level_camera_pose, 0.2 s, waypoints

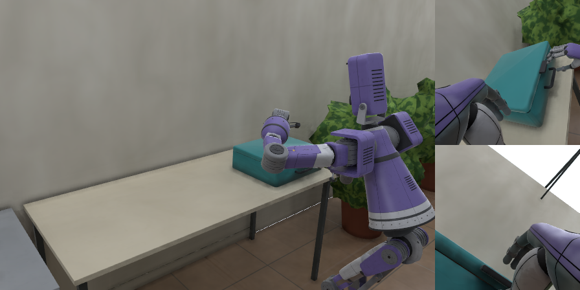R 550 786 1995, -59 39 70, -26 -92 30, 41, tips 15 19 124, 21 75 125, 4 75 125, -13 75 122. L 321 629 1764, 1 100 9, -10 9 -99, 56, tips 15 -11 125, 21 -83 125, 4 -82 126, -13 -83 122. Base. Camera 922, 1 33 94, 100 -3 0
R638697749441539570474408530041t500500500i500500500m500500500r500500500 L580657691501600509490509401056t500500500i500500500m500500500r500500500 B500500500

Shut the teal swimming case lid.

R643692750441540570474408530052t500495500i500504500m500505500r500505500 L580657691501600509490509401055t500499500i500501500 B501500500
